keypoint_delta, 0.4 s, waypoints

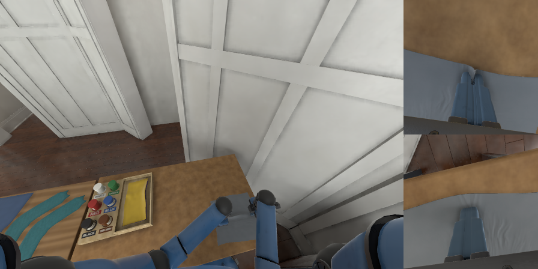R 294 861 230, 0 100 0, 17 0 -99, 0. L 96 861 198, -1 100 0, -17 0 99, 2. Base. Camera 875, 0 70 71, 100 0 0

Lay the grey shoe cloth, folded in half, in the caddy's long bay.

R500492500493501539507501461 L500503500501501494499501502 B500500500
